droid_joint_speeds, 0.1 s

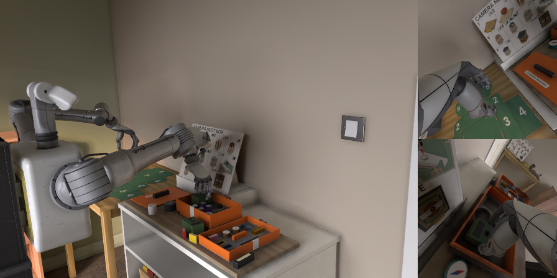R joints 102 6 -107 38 -76 97 -43, 674 64 87, 0 14 -99, 0 -99 -14, 32, tips 13 17 134, 17 82 135, 7 49 68, -11 47 60. L joints 42 111 -44 119 89 -46 30, 548 522 236, 0 0 -100, -100 7 0, 54, tips 13 -16 134, 25 -86 135, 6 -86 135, -11 -87 131. Torso joints 627. Base. Camera -212 -1167 665, 59 78 -21, 79 -61 -4

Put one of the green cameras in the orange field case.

[-0.02, -0.02, -0.01, -0.02, -0.01, -0.01, 0.01, 0.84, 0.000, 0.000, 0.000, 0.000, 0.000, 0.000, 0.000, 0.000, 0.000, 0.000, 0.000, 0.000, 0.00, 0.00, 0.00, 0.00, 0.00, 0.00, 0.00, 0.48, 0.000, 0.000, 0.000, 0.000, 0.000, 0.000, 0.000, 0.000, 0.000, 0.000, 0.000, 0.000, 0.000, 0.000, 0.000, 0.00]
